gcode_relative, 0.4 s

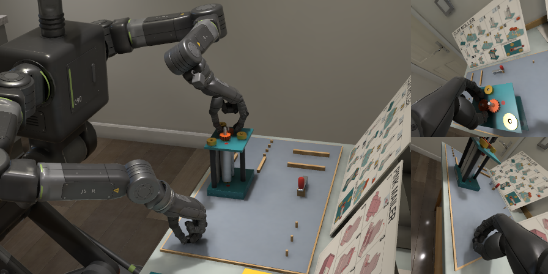R 464 -261 24, 0 0 -100, 65 76 0, 6, tips 15 38 124, 24 63 126, 6 56 125, -9 40 64, -21 39 57. L 485 19 176, -1 -1 -100, -87 -50 1, 29, tips 15 -24 124, 24 -69 125, 6 -69 125, -10 -40 66, -22 -39 60. Base. Camera 895 -1253 821, -31 84 -45, 94 32 -6

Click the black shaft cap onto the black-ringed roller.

T1 G91 G1 X3.1 Y36.9 Z46.7 A0.0 B0.1 C0.2 S0.0
T1 M100 (thumb) 0.1 -1.0 0.7
T1 M100 (index) -0.4 -2.0 -0.7
T1 M100 (middle) 0.0 1.6 0.1
T1 M100 (ring) -0.4 0.0 -4.4
T1 M100 (little) 0.3 0.6 -2.5
T2 G91 G1 X-0.2 Y16.3 Z27.2 A0.2 B-0.3 C-5.7 S29.0
